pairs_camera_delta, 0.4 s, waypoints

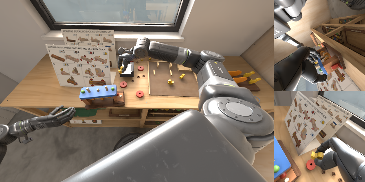R -99 -143 605, -29 68 68, -56 -69 45, 12, tips 15 32 124, 23 59 126, 6 60 125, -10 43 55, -22 42 50. L -391 105 513, 25 -59 76, -95 -31 7, 59, tips 15 -10 124, 22 -84 125, 4 -84 125, -12 -85 122, -27 -86 109. Base. Head -27 55. Camera 603, 1 -55 -83

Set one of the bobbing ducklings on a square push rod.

R: position x=-113 y=+65 z=-59 rotation rx=+0.3 ry=+11.5 rz=+17.2 grip=-12 thumb thumb_x=+1 thumb_y=+13 thumb_z=-4 index index_x=-1 index_y=-8 index_z=-2 middle middle_x=-1 middle_y=-6 middle_z=-2 ring ring_x=+0 ring_y=+0 ring_z=+0 little little_x=+0 little_y=+0 little_z=+0 | L: position x=-1 y=+0 z=+0 grip=+1 thumb thumb_x=+0 thumb_y=-1 thumb_z=+1 index index_x=+0 index_y=+1 index_z=+0 middle middle_x=+0 middle_y=+0 middle_z=+0 ring ring_x=+0 ring_y=+0 ring_z=+0 little little_x=+0 little_y=+0 little_z=+0 | base forward=+0 left=+0 turn_left=+0.0 | head pan=-0.1 tilt=+0.0
